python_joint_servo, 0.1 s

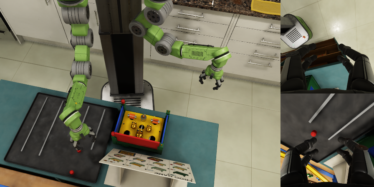R joints 3 3 46 59 140 128 10, 575 -198 88, 13 9 -99, -54 84 1, 55, tips 19 -35 146, 18 36 146, -18 35 146, -18 -35 146. L joints 60 -35 86 60 122 145 -61, 261 505 131, 0 0 -100, 56 83 0, 59, tips 19 37 147, 18 -38 147, -18 -37 147, -18 38 147. Torso joints 714. Base. Camera 1045 76 1363, -51 2 -86, 4 100 0
right.servo_j([0.053, 0.060, 0.810, 1.032, 2.452, 2.226, 0.178])
right.gripper.move(0.055)
right.move_thumb(0.019, -0.035, 0.146)
right.move_index(0.018, 0.036, 0.146)
right.move_middle(-0.018, 0.035, 0.146)
right.move_ring(-0.018, -0.035, 0.146)
left.servo_j([1.042, -0.605, 1.497, 1.054, 2.133, 2.535, -1.071])
left.gripper.move(0.059)
left.move_thumb(0.019, 0.037, 0.147)
left.move_index(0.018, -0.038, 0.147)
left.move_middle(-0.018, -0.037, 0.147)
left.move_ring(-0.018, 0.038, 0.147)
torso.move(0.714)
base.move(0.000, 0.000, 0.000)

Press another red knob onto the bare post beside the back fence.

right.servo_j([0.103, 0.210, 0.699, 0.908, 2.516, 2.113, 0.108])
right.move_ring(-0.018, -0.034, 0.146)
left.servo_j([1.044, -0.606, 1.498, 1.054, 2.133, 2.535, -1.073])
left.gripper.move(0.060)
left.move_thumb(0.019, 0.038, 0.147)
left.move_index(0.018, -0.038, 0.146)
left.move_middle(-0.018, -0.038, 0.147)
